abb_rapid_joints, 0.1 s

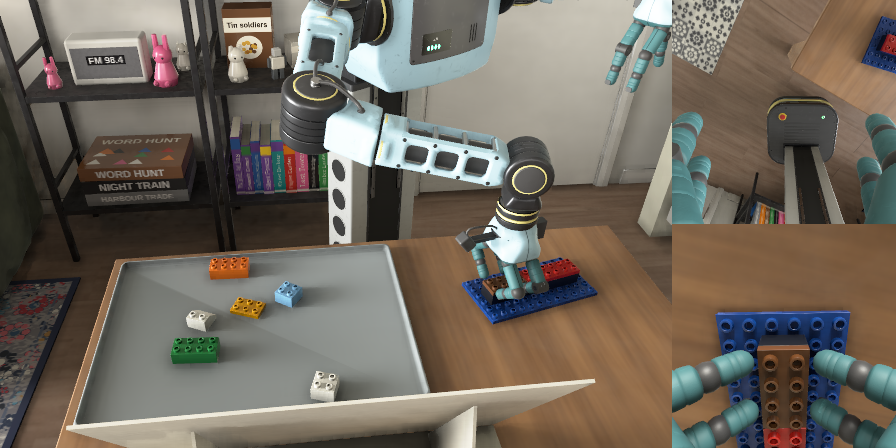R joints 76 47 -89 93 -100 81 63, 497 -216 20, -1 -1 -100, -96 27 0, 34, tips 19 -25 110, 19 25 109, -19 25 109, -19 -25 109. L joints 95 31 -67 95 -83 115 -23, 454 115 287, 0 0 -100, 0 -100 0, 112, tips 19 66 131, 19 -66 131, -19 -66 131, -19 66 131. Torso joints 616. Base. Camera 938 -831 655, -67 46 -58, 57 82 -1
T_ROB_R: MoveAbsJ [76.0,46.7,-89.3,93.3,-100.4,81.5,63.2], vmax, fine, tool0;
T_ROB_R: g_MoveTo 34.2;
T_ROB_R: Set_thumb [18.6,-25.3,109.7];
T_ROB_R: Set_index [18.6,25.1,109.4];
T_ROB_R: Set_middle [-18.6,25.2,109.5];
T_ROB_R: Set_ring [-18.6,-24.9,109.2];
T_ROB_L: MoveAbsJ [94.8,31.1,-66.6,95.3,-83.0,115.3,-23.3], vmax, fine, tool0;
T_ROB_L: g_MoveTo 111.7;
T_ROB_L: Set_thumb [18.6,66.1,131.0];
T_ROB_L: Set_index [18.6,-66.1,131.0];
T_ROB_L: Set_middle [-18.6,-66.1,131.0];
T_ROB_L: Set_ring [-18.6,66.2,131.0];
Set_torso [616.2];
Set_base [0.0,0.0,0.0];

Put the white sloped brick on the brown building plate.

T_ROB_R: MoveAbsJ [77.3,47.1,-88.5,94.3,-99.4,83.2,63.4], vmax, fine, tool0;
T_ROB_R: g_MoveTo 34.4;
T_ROB_R: Set_thumb [18.5,-25.4,109.8];
T_ROB_R: Set_index [18.6,24.6,108.9];
T_ROB_R: Set_middle [-18.6,25.2,109.4];
T_ROB_R: Set_ring [-18.6,-25.3,109.3];
Set_base [-0.1,0.2,0.0];
